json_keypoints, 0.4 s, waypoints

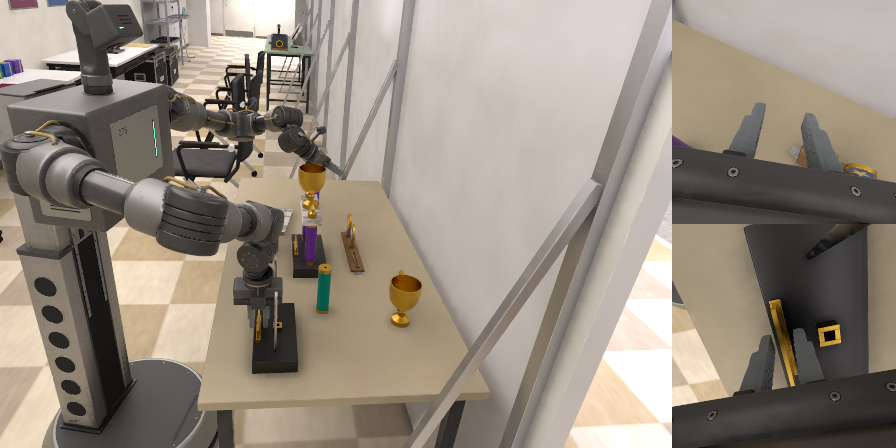R 472 -151 59, -2 8 -100, 97 24 0, 22. L 570 530 221, 72 39 -57, 47 -88 0, 40. Base. Camera 720 -1021 786, -8 89 -45, 99 12 7
{"right": {"points": [474.6, -159.9, 179.0, 452.3, -155.7, 59.4, 492.6, -145.6, 59.4]}, "left": {"points": [482.9, 483.3, 289.4, 583.8, 503.4, 220.7, 555.6, 556.0, 220.6]}, "base": [0.0, 0.0, 0.000]}

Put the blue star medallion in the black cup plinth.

{"right": {"points": [475.0, -162.6, 196.9, 452.5, -157.6, 77.3, 492.8, -147.5, 77.4]}, "left": {"points": [487.3, 480.6, 288.7, 586.5, 492.2, 215.8, 563.5, 547.2, 217.7]}, "base": [-0.9, 0.0, 0.000]}
